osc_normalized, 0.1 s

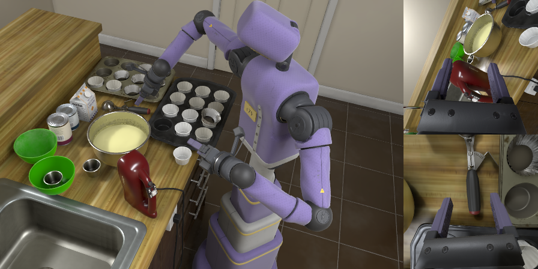R 295 -451 84, 40 -29 -87, -60 -80 0, 54. L 293 23 254, 25 -94 -21, -53 5 -85, 51. Camera 669 675 1042, -37 -62 -70, -89 46 6

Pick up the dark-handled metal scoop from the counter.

[0.000, 0.000, 0.000, 0.000, 0.000, 0.000, -0.59, 0.000, 0.000, 0.000, 0.000, 0.000, 0.000, -0.50]
